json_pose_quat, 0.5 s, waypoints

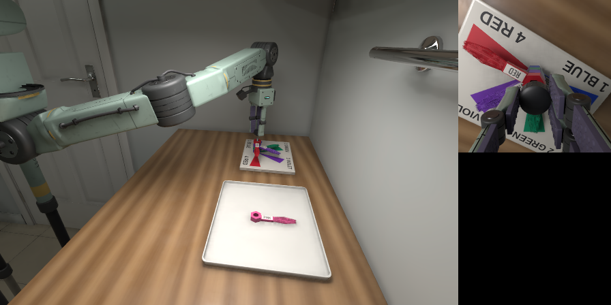R 846 164 107, 0 0 -100, -21 98 0, 28. Base. Camera 622 -564 388, 15 88 -45, 99 -16 1
{"arm": {"position": [0.846, 0.164, 0.107], "rotation": [0.001, -0.105, 0.994, 0.000], "gripper": 0.028}, "base": [0.000, 0.000, 0.000]}

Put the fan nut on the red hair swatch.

{"arm": {"position": [0.846, 0.163, 0.096], "rotation": [0.001, -0.104, 0.995, 0.000], "gripper": 0.023}, "base": [-0.001, 0.000, 0.000]}
